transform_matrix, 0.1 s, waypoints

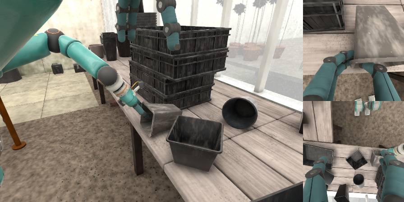R 464 -192 1122, 0 0 -100, 0 100 0, 126, tips 0 -75 146, 12 74 147, -12 74 147. L 627 90 774, 56 -13 -82, -23 -97 0, 0, tips 0 9 145, 12 -5 147, -12 -5 146. Camera 290 -465 1153, 50 75 -44, 82 -57 -2
right matrix: -1.000 -0.001 0.000 0.464 -0.001 1.000 0.000 -0.192 0.000 0.000 -1.000 1.122; gripper: 0.126; thumb: 0.000 -0.075 0.146; index: 0.012 0.074 0.147; middle: -0.012 0.074 0.147
left matrix: 0.794 -0.227 0.564 0.627 -0.187 -0.974 -0.129 0.090 0.579 -0.003 -0.816 0.774; gripper: 0.000; thumb: 0.000 0.009 0.145; index: 0.012 -0.005 0.147; middle: -0.012 -0.005 0.146

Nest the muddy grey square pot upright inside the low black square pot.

right matrix: -1.000 0.000 0.000 0.464 0.000 1.000 0.000 -0.192 0.000 0.000 -1.000 1.122
left matrix: 0.846 -0.117 0.521 0.616 -0.045 -0.988 -0.149 0.074 0.532 0.103 -0.841 0.820; thumb: 0.000 -0.003 0.139; index: 0.012 0.004 0.142; middle: -0.012 0.003 0.142
